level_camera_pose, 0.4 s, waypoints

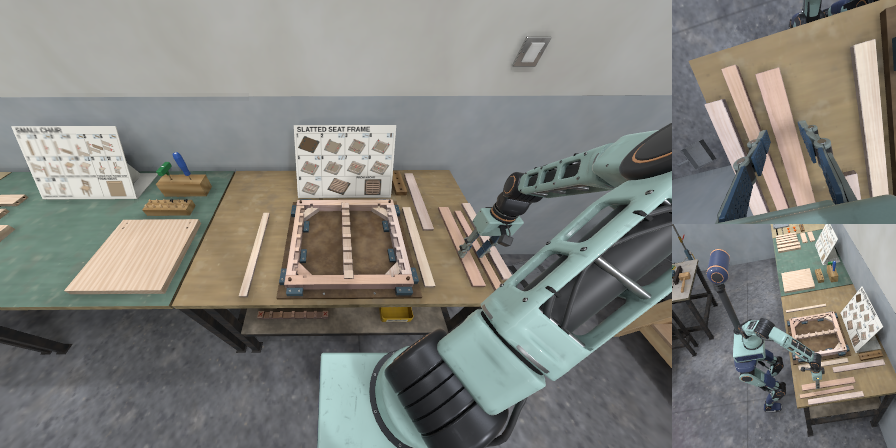R 463 634 431, 0 100 0, -100 0 0, 51. Base. Head 0 49. Camera 688, 0 75 66, 100 0 0
R616658358500600500400500500051 B500500500 E500500

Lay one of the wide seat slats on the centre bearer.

R616666358 E500499
